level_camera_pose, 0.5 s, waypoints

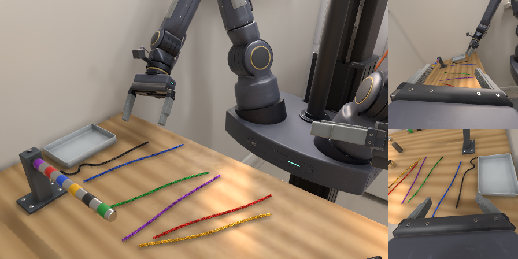R -135 435 765, -24 67 -70, -88 15 46, 110. L 213 283 465, -88 7 47, 45 44 78, 110. Camera 1313, 0 52 85, 100 0 0
R466609441476567430412515546110 L553571366412507547545544578110

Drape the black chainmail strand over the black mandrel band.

R461603434451572451431503572110
